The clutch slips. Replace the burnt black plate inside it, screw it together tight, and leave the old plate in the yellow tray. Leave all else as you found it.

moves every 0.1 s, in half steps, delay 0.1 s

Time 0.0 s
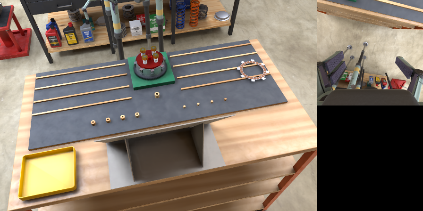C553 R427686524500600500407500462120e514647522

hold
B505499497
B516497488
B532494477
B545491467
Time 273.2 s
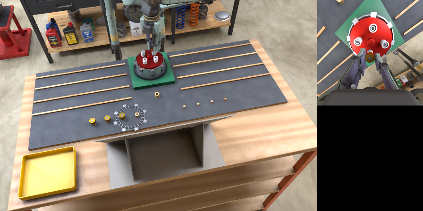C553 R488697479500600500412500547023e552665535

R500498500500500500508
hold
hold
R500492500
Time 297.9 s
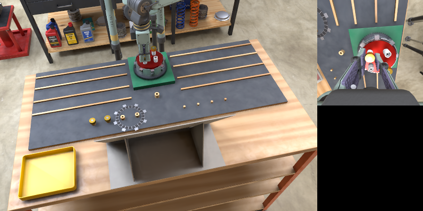C553 R478697465500600500487500599022e544649526

R500500500500548500500
R500500500500598500500e519560460
R500500500500624500500
R500500500500622500500e509544470
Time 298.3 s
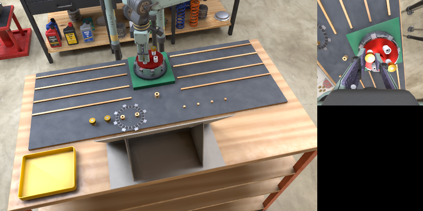C553 R478697465500600500532500595022e546659520

R500500500500622500500e502514492
R500500500500626500500e500504498
R500500500500626500500e500502498
R500500500500626500500e500500500
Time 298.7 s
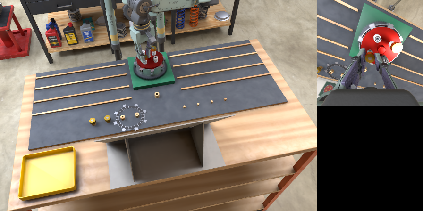C553 R478697465500600500593500536022e547661518

R500500500500626500500e500500500
R500500500500626500500e498496502
R500500500500624500500e500504496
R500500500500622500500e500504496
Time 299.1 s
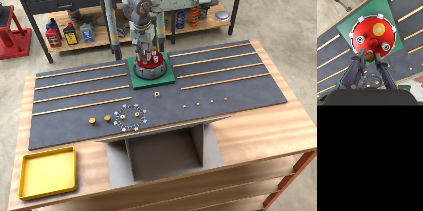C553 R478697465500600500586500448022e547661518

R500500500500622500500e500500500
R498500500500622500500e500496502
R500500500500622500500e500496502
R500500500500624500500e500496502
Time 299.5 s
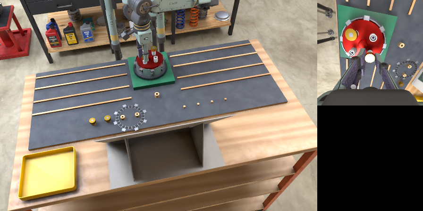C553 R478697465500600500515500401022e547661518

R500500502500626500500e500502500
R500500502500626500500e500500502
R500500502500626500500e500496504
R500500502500624500500e500500500
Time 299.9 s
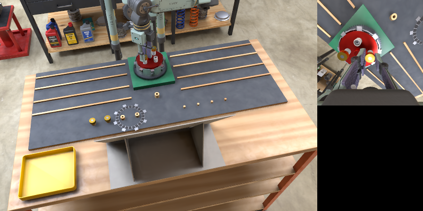C553 R478697465500600500440500420022e547661518

R500500502500622500500e502506498
R500500502500626500500e502504500
R500500502500624500500e500500502
R500500502500616500510e502512494
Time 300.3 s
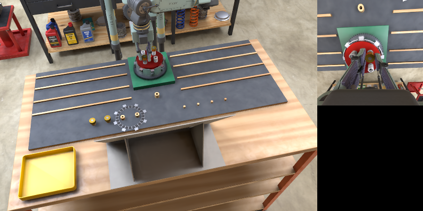C553 R478697465500600500400500496022e547661518

R500500500500580500507
R500500500500534500500
R500500500500466500500
R502500500500414500500e493448536
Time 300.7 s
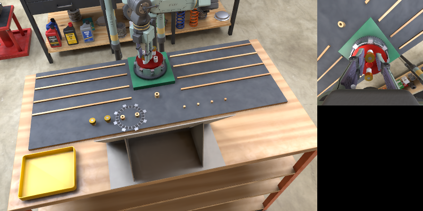C553 R478697465500600500413500549030e547663517

R502500500500390500500
R500500500500386500500e489452532
R500500500500384500500e494476518
R500500500500388500500e500494508
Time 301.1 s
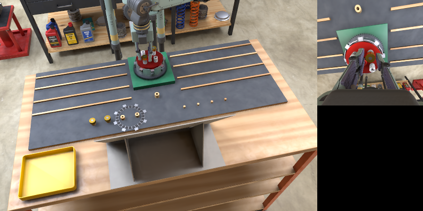C553 R478697465500600500402500483030e545653523

R500500500498384502500e500502500
R500500500498384500500e502504498
R500500500500384500500e500500500
R500500500500386500500e498496502
